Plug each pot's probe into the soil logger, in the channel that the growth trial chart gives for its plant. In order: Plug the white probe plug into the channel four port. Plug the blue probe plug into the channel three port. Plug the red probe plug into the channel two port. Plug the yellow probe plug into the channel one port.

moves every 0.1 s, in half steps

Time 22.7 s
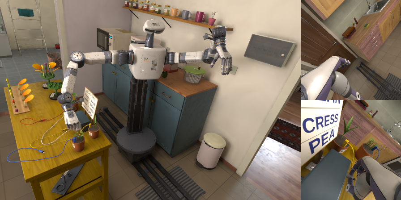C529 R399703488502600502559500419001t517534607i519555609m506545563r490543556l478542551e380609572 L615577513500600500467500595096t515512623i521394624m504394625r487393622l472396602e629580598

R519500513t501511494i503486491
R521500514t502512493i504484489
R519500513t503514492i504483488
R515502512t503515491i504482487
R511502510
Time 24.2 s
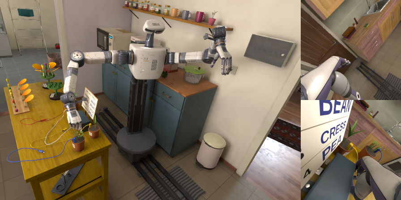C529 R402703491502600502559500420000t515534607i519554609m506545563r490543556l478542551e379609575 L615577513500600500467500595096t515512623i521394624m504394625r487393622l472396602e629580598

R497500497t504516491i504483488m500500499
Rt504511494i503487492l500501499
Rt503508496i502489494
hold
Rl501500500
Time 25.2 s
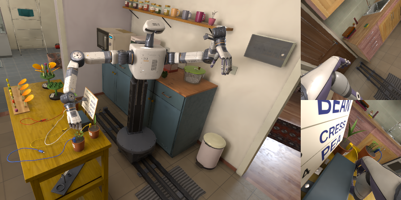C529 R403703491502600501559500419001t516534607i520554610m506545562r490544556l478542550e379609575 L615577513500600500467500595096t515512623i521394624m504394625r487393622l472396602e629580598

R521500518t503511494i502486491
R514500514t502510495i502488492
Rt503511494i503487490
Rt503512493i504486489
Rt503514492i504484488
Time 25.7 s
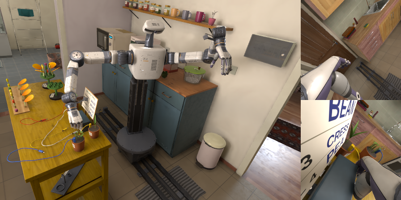C529 R404703491502600501559500419000t517540605i519549607m506545562r490544556l478542550e378609576 L614577512500600500467500595096t515512623i521394624m504394625r487393622l472396602e629580598

Rt503514490i504484487
R511500510t503514491m500500501l500499501
R501502503500494500500t502508494i502491492m500499503r500499502l500498502
R491504495500490500500t502498499i500505498m500499504r500498506l501499503
R485506488500488500500t501490500i498514500m500497508r500496507l501498507
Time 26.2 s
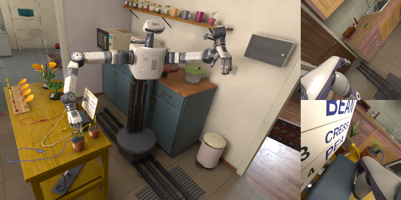C529 R403704491502600502562500422000t517540604i520551606m506544565r490542559l478541553e379609574 L615577513500600500467500595096t515512623i521394624m504394625r487393622l472396602e629580598

R482506485500488500500t501488502i498515501m500499509r500498507l501499505
R480508485500486500500r500499505
R482508485500486500500r500500502l500500502
R483506488500486500500m500501502r500500502
R485504488500486500500l500500502
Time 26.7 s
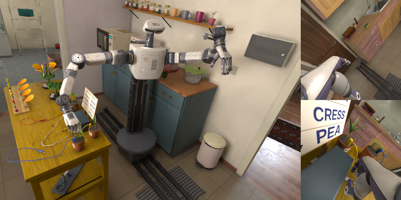C529 R398705488502600502571500429010t518529606i518565607m506544574r490540566l478539558e382611568 L615577513500600500467500595096t515512623i521394624m504394625r487393622l472396602e629580598

R485504488500486500500
R487504489500488500500
R492504493
hold
hold
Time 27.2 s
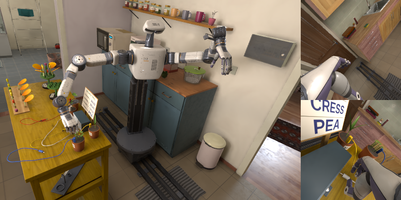C529 R396706486502600502575500434011t518529606i518565607m506544574r490540566l478540559e385612564 L615577513500600500467500595096t515512623i521394624m504394625r487393622l472396602e629580598

hold
R500508500
R500516500
R501524498
R501526498
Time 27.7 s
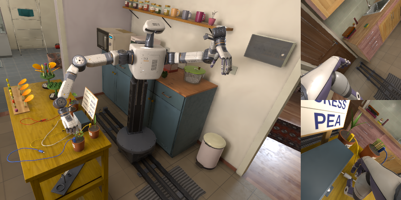C529 R397709486502600503575500434011t518529606i518565607m506544574r490540566l478540559e386613563 L615577513500600500467500595096t515512623i521394624m504394625r487393622l472396602e629580598

R500522500
R500514500
R500506500
hold
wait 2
Rt499505500i500496500
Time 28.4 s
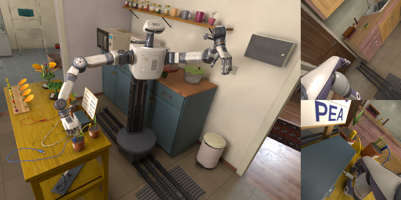C529 R397712486502600502575500434011t518529606i518565607m506544574r490540566l478540559e387615561 L615577513500600500467500595096t515512623i521394624m504394625r487393622l472396602e629580598

hold
Rt500504500i501496500
Rt500502500i500496500
Ri500496500
Rt500502500i500496500
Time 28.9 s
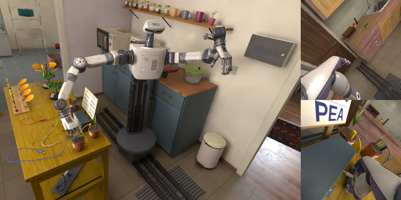C529 R396712486502600502575500434003t517534606i518559608m506544574r490540566l478540559e387615561 L615577513500600500467500595096t515512623i521394624m504394625r487393622l472396602e629580598

Rt500501500i500500501
Rt500501499i500498499m500500499r500500499
R500502500t501504497i501496497m500500497r500500497l500500498
Rt501506496i501493496l501500497
Rm500500497r500500497
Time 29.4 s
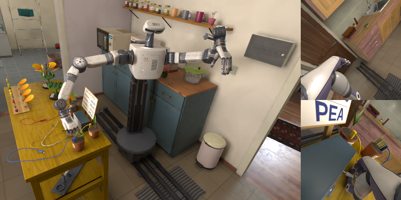C529 R396712486502600502575500434001t518535605i519558607m506544572r490540564l478540558e387615561 L615577513500600500467500595096t515512623i521394624m504394625r487393622l472396602e629580598

R500496500t501506498i501493498m500500497r500500497l501501498
R498492499t501506498m500500497r500500497l501500498
R491482495i501493497m500500497r500500497l500500498
R484472486500502500500t501508497m500500497r500500497l500500498
R474458478500510500500
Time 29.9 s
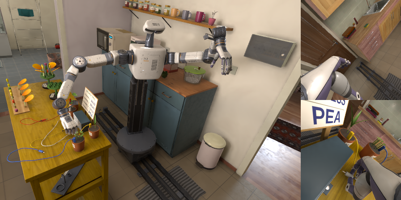C529 R395709485502600502575500434000t518535606i519557608m507544568r490540560l479540554e387614562 L615577513500600500467500595096t515512623i521394624m504394625r487393622l472396602e629580598

R470454477500518500500m500500497r500501497l500501498
R484472490501524498500
R502494507501526498500i502493496m500500497l500501498
R519506519500520500500
R526502522500512500500m500501498r500501499
